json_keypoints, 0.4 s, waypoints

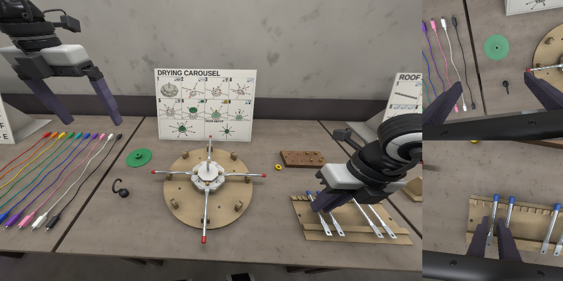R 289 -324 822, 0 0 -100, -11 -99 0, 18. L 492 289 1008, 0 0 -100, -11 -99 0, 128. Base. Camera 153 -6 1226, 73 -6 -68, -8 -100 0
{"right": {"points": [288.7, -324.0, 941.9, 290.8, -304.6, 821.9, 286.3, -342.7, 821.8]}, "left": {"points": [492.3, 289.3, 1127.9, 483.7, 215.7, 1008.0, 500.3, 362.7, 1007.8]}, "base": [0.0, 0.0, 0.000]}

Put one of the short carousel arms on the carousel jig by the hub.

{"right": {"points": [289.0, -323.0, 925.4, 291.2, -303.7, 805.4, 286.8, -341.9, 805.4]}}
